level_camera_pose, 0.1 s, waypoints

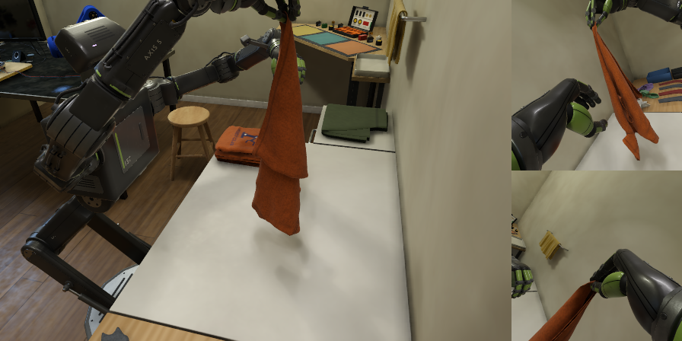R 53 158 786, 56 71 42, 58 -70 42, 0, tips 12 40 125, 19 51 126, 3 51 126, -12 44 120, -28 49 109. L 67 390 989, -3 72 -70, -32 65 69, 35, tips 15 -22 125, 21 -72 126, 4 -72 125, -13 -72 122, -27 -74 110. Base. Camera 776, -1 56 83, 100 2 0
R513539447556571542558430542000t500500500i500500500m500500500r500500500l500500500 L517597497497572430468565569035t500500500i500500500m500500500r500500500l500500500 B500500500

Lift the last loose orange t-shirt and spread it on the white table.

R515540447561571535562429535000t506528487i500483492m502491495 L516600494496567426450563559033t500501500i500501500r500501500l500501500 B500499500
